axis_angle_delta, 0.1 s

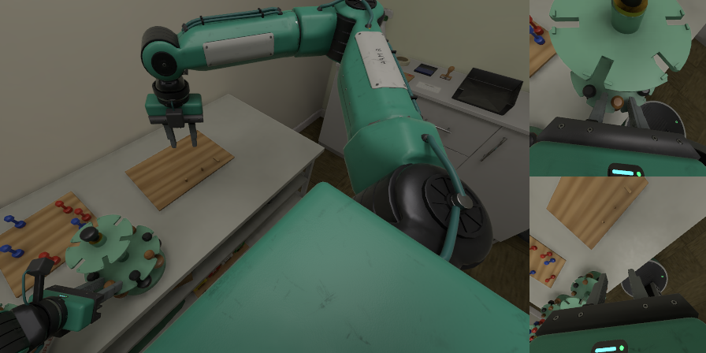R 545 -208 306, 7 8 -99, -55 -83 -11, 39. L 456 117 122, 33 -47 -82, -82 -58 0, 37. Base. Camera 109 -55 676, 44 -45 -78, -71 -70 0

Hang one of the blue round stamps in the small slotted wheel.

right position: 0.0 0.0 0.0
left position: -0.5 0.9 1.6
base: 0.0 0.0 0.0
